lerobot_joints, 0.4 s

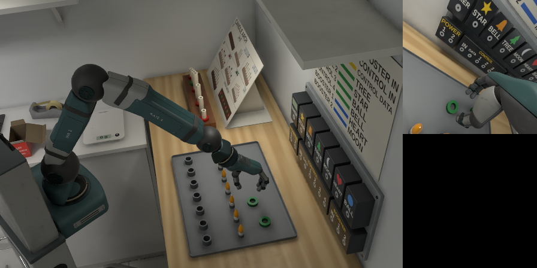R joints 46 23 108 13 0, 466 -405 90, 0 0 -100, 68 -73 0, 46, tips 15 17 124, 24 77 126, 7 78 126. Torso joints 568. Base. Camera -260 -1078 1131, 49 59 -64, 73 -68 -7
{"j1.pos": 46.4, "j2.pos": 22.8, "j3.pos": 107.6, "j4.pos": 12.7, "j5.pos": 0.5, "grip.pos": 48, "thumb_x.pos": 15.5, "thumb_y.pos": 16.7, "thumb_z.pos": 124.3, "index_x.pos": 23.9, "index_y.pos": 77.4, "index_z.pos": 125.6, "middle_x.pos": 6.5, "middle_y.pos": 77.6, "middle_z.pos": 125.5, "t1.pos": 567.6, "forward.pos": 0.0, "left.pos": 0.0, "turn_left.pos": 0.0}

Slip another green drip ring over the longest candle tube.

{"j1.pos": 48.2, "j2.pos": 24.7, "j3.pos": 107.1, "j4.pos": 11.2, "j5.pos": 0.0, "grip.pos": 48, "thumb_x.pos": 15.6, "thumb_y.pos": 16.4, "thumb_z.pos": 124.3, "index_x.pos": 23.8, "index_y.pos": 77.5, "index_z.pos": 125.6, "middle_x.pos": 6.5, "middle_y.pos": 77.7, "middle_z.pos": 125.5, "t1.pos": 567.6, "forward.pos": -0.2, "left.pos": 0.0, "turn_left.pos": 0.0}
